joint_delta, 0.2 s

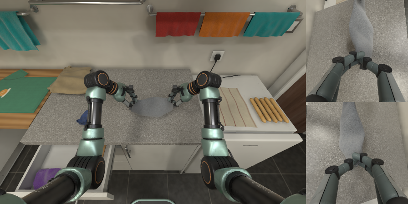R joints 26 -4 94 26 -98 5, 599 -97 291, 30 50 -81, 94 -1 34, 0, tips 0 -6 144, 12 -4 144, -12 9 148. L joints 26 -4 94 27 -99 4, 595 96 293, 29 -50 -81, -94 1 -34, 0, tips 0 9 143, 12 10 141, -12 -4 146. Torso joints 840. Base. Head 0 50. Camera 131 0 837, 64 0 -77, 0 -100 0

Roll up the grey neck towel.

R499506524513491502500t500528481i500483488m500472485 L497502524509497498500t500475485i500510493m500523487 B500500500
